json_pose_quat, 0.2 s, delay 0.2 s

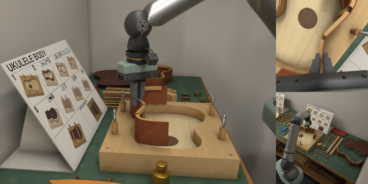R 607 208 115, 0 0 -100, 82 58 0, 9. Base. Camera 545 995 398, 7 -95 -31, -100 -8 1
{"arm": {"position": [0.607, 0.208, 0.115], "rotation": [0.000, 0.460, 0.888, -0.001], "gripper": 0.009}, "base": [0.000, 0.000, 0.000]}

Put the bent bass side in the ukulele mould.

{"arm": {"position": [0.608, 0.208, 0.105], "rotation": [-0.003, 0.460, 0.888, 0.001], "gripper": 0.000}}
